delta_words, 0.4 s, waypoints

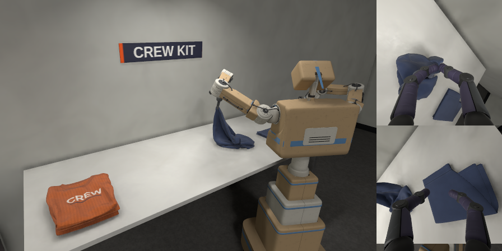R 838 627 1830, -53 77 36, 84 53 11, 39, tips 0 -28 146, 0 27 147. L 232 544 1740, -5 87 49, 26 -47 85, 0, tips 0 6 146, 0 -9 145. Base. Camera 1633, 0 37 93, 100 -1 0

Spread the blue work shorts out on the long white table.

R right 11 up 5 near 1 tipnear 2 tipleft 11 open 1i500500500 L left 2 up 87 away 14 tipaway 11 ccw 7 tipright 2t500472482i500537476 B500500500
